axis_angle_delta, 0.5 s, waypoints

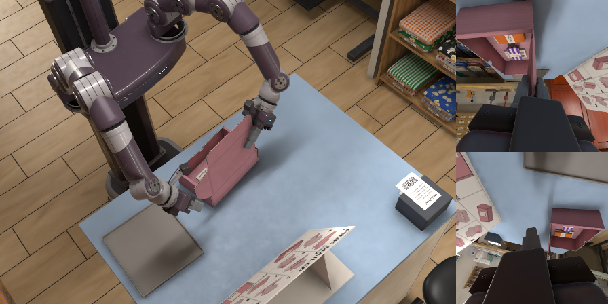R 570 -195 167, 26 48 -84, -94 -6 -33, 0. L 521 66 159, 0 -69 -72, 97 -16 16, 18. Base. Camera 1225 -617 1584, -42 36 -83, 73 68 -7

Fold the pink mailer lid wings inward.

right position: -0.5 2.6 0.0; rotation: 0.89 0.45 0.00 2.2
left position: -0.6 1.1 0.0; rotation: 0.01 0.22 0.98 9.3; gripper: 1.8
base: 0.0 0.0 0.0
